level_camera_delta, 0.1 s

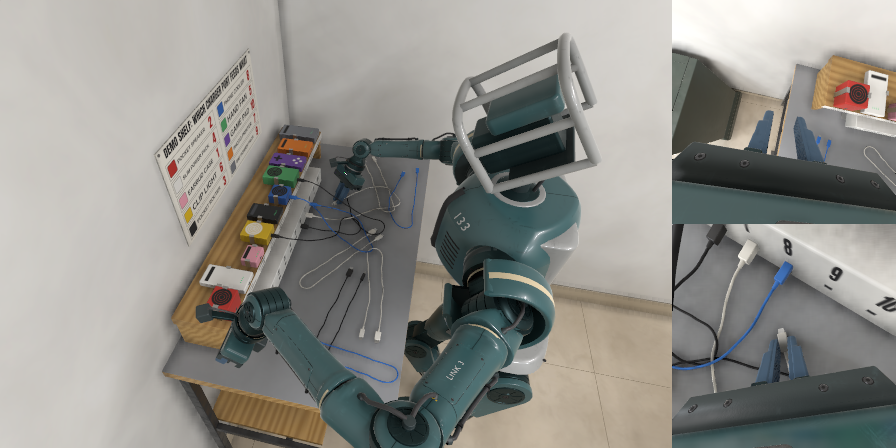R -2 1044 1167, -41 88 -26, -54 -1 84, 12. L -224 781 431, -50 86 12, 22 0 97, 30. Base. Camera 1060, -1 71 71, 100 1 0

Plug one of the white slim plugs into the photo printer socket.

R499494500500500500489 L500500500 B500500500
